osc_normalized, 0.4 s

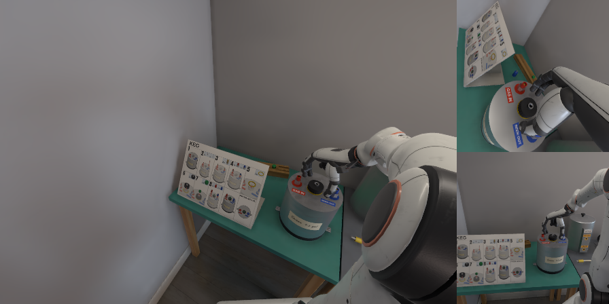R 506 -210 255, 0 -1 -100, 96 29 0, 89, tips 21 11 177, 33 123 178, 9 119 178, -14 57 94, -30 55 85. Base. Camera 27 153 787, 79 -3 -61, -4 -100 0

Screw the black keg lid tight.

[-0.004, 0.001, -0.031, 0.007, -0.006, 0.080, -0.11, 0.000, 0.029, 0.000, 0.000, -0.037, 0.000, 0.000, -0.039, 0.000, 0.000, 0.000, 0.000, 0.000, 0.000, 0.000, 0.000, 0.000, 0.000]
